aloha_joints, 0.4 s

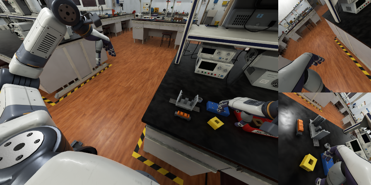R joints 105 69 -101 123 -100 55 -172, 504 -231 76, 16 -14 -98, 68 73 0, 57, tips 15 10 124, 24 82 125, 6 83 125, -10 40 66, -22 39 60. L joints 79 76 -38 113 82 -98 31, 467 392 241, 0 0 -100, -100 0 0, 96, tips 15 12 123, 21 -106 124, 4 -106 125, -13 -107 122, -28 -104 102. Torso joints 534. Base. Camera 123 36 449, 64 32 -70, 44 -90 0
[1.374, 1.333, -0.658, 1.967, 1.440, -1.717, 0.539, 1.00, 0.015, 0.012, 0.123, 0.021, -0.106, 0.124, 0.004, -0.106, 0.125, -0.013, -0.107, 0.122, -0.028, -0.104, 0.102, 1.838, 1.200, -1.759, 2.144, -1.752, 0.952, -3.004, 0.60, 0.015, 0.010, 0.124, 0.024, 0.082, 0.125, 0.006, 0.083, 0.125, -0.010, 0.040, 0.066, -0.022, 0.039, 0.060, 0.534, 0.000, 0.000, 0.000]

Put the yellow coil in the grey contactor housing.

[1.418, 1.342, -0.708, 1.965, 1.448, -1.705, 0.542, 1.00, 0.015, 0.012, 0.123, 0.021, -0.106, 0.124, 0.004, -0.106, 0.125, -0.013, -0.107, 0.122, -0.028, -0.104, 0.102, 2.091, 1.126, -2.111, 2.190, -1.768, 0.786, -2.936, 0.60, 0.015, 0.010, 0.124, 0.024, 0.083, 0.125, 0.006, 0.083, 0.125, -0.010, 0.040, 0.065, -0.021, 0.039, 0.060, 0.533, 0.000, 0.000, 0.000]
